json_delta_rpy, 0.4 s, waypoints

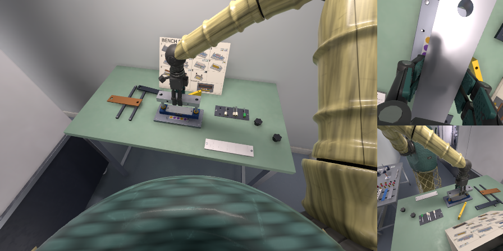R 713 14 132, -1 0 -100, 97 -24 -1, 58. Base. Head -3 54. Camera 125 -5 695, 59 -3 -81, -5 -100 0

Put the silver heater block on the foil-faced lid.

{"arm": {"position": {"x": -1.3, "y": 0.3, "z": -7.4}, "rotation": {"roll": -0.1, "pitch": 0.0, "yaw": -0.4}, "grip": 0.43}, "base": {"forward": 0.4, "left": 0.1, "turn_left": 0.0}, "head": {"pan": 0.2, "tilt": -0.2}}
